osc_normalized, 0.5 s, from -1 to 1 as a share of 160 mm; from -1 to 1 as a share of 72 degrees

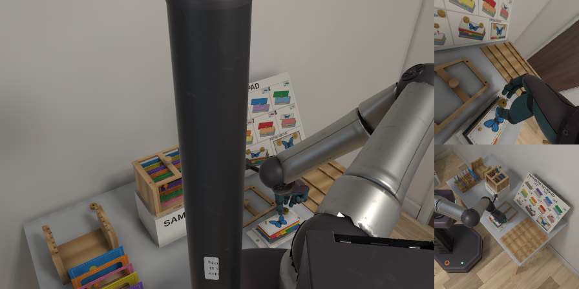R 485 24 64, 0 -1 -100, 86 -50 0, 29, tips 15 24 124, 24 68 125, 6 69 125, -10 40 66, -21 39 59. Base. Camera -286 121 811, 81 10 -57, 12 -99 -1

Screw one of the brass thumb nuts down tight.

[0.002, -0.001, -0.003, 0.004, -0.001, 0.563, 0.40, 0.000, 0.000, 0.000, 0.000, 0.000, 0.000, 0.000, 0.000, 0.000, 0.000, 0.000, 0.000, 0.000, 0.000, 0.000, 0.000, 0.000, 0.000]
